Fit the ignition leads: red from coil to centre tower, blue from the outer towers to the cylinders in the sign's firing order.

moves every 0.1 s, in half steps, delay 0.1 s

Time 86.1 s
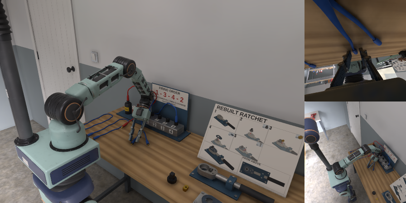C523 R475677525475571435593500464027e465568512

hold
hold
hold
hold
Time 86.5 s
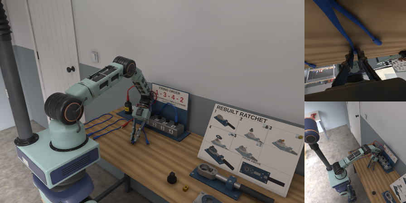C523 R475677525475571435593500464014e465568512

R500494500
R500486500
R502470501
R502456501e502468486
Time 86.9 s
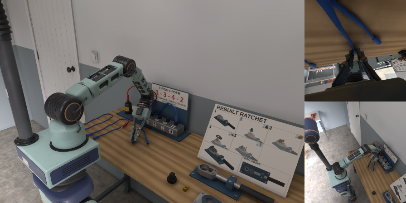C523 R475675525475571435593500464014e465567512

R501446503506500496500
R501442503512500493500
R503450504521502488500
R507460508527504484500
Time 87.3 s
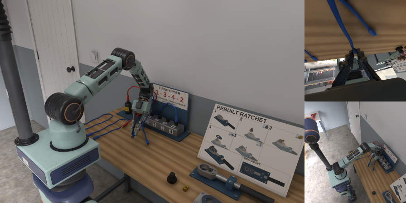C523 R476664526477575438593499464014e464555507

R514468513533504482500
R518470517538504480500
R526470521539506478500
R535466525540508477500
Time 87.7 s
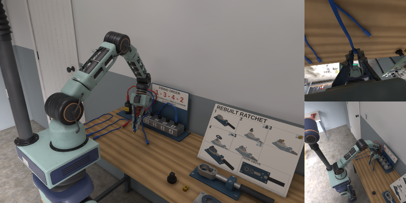C523 R478657528487591459592495461014e460536497

R543464531542508478500
R550460535541506479500
R556458540541506479500
R565454546541508479500
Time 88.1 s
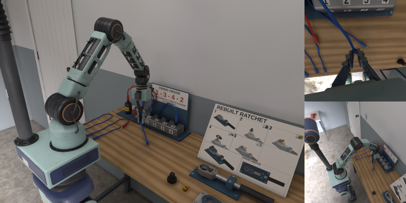C523 R487649534502599489588493454014e455522484

R570454548541508479500
R579454553541510479500
R581460554541510479500
R582466556541510479500
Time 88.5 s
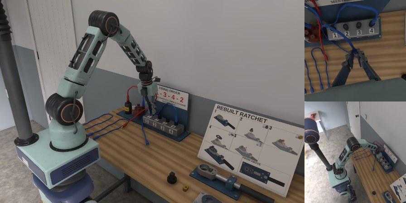C523 R503639545518597519584495446014e453516476

R574482550538512480500
R565500546537512482500
R546524535529510485500
R531542523521510488500
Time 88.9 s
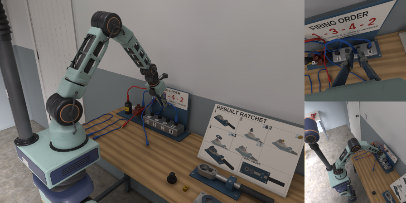C523 R519635556534584543579499439014e456517475

R516550514512506493500
R507546508
R503532504
R501520503
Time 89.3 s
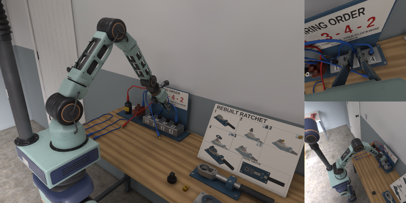C523 R524644560541577549576501435014e459523482

R499510502
hold
hold
R498500499502500501500
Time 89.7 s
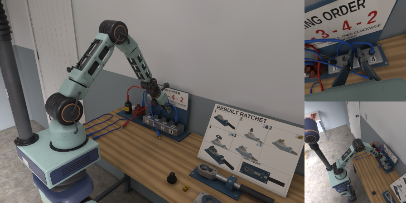C523 R524647560541577549576501435014e460525484

hold
hold
R501504498
R501512498501500498500
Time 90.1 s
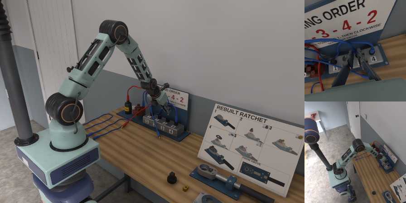C523 R524647560540577550576502435014e460525484

R500518496
R500522496
R499520497
R500516500
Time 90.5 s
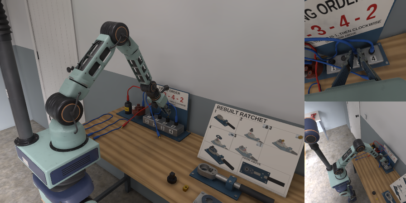C523 R524650559541576550576501436014e461526485

R500514500
R498514499
R498516499
R498520499497500501500
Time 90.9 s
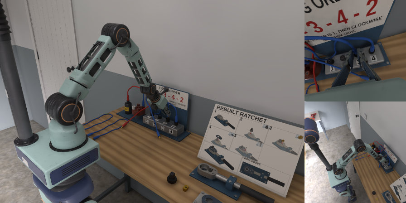C523 R524652559542575551576501436014e462528487

hold
hold
R500512500
R500506500
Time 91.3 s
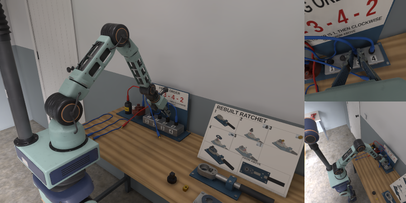C523 R524652559543575551576501435014e461528487

R498498499
R499492497
R499490497
R499494497498500499500
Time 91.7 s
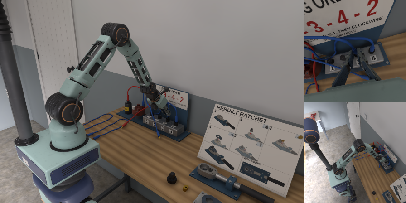C523 R524651559542576550576501436014e461527486

hold
R498500499
R498506499
R500510500
